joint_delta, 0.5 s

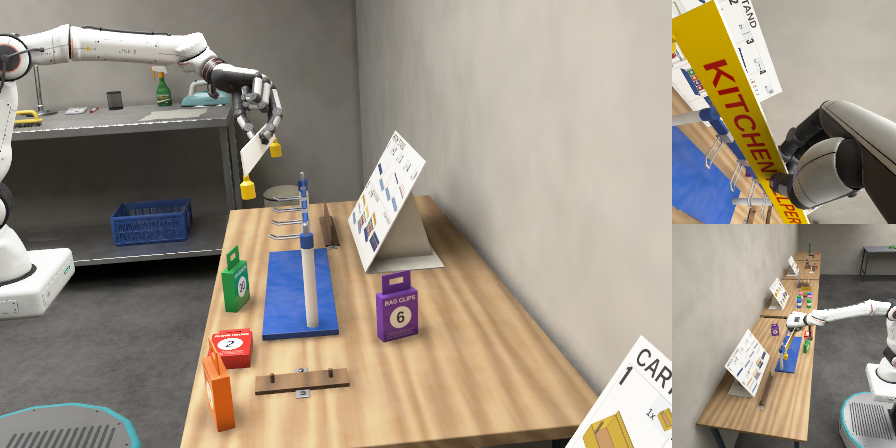R joints -13 13 86 -76 65 13, 726 -40 338, 6 -64 -76, 98 -9 16, 0, tips 22 56 176, 34 75 177, 9 76 177, -15 60 80, -31 59 72. Torso joints 403. Base. Camera 772 -1610 616, 7 95 -31, 99 -9 -5

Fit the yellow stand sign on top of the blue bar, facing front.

R628571387632382364500t503523491i497488495m499489495r500500500l501500500 B500500500
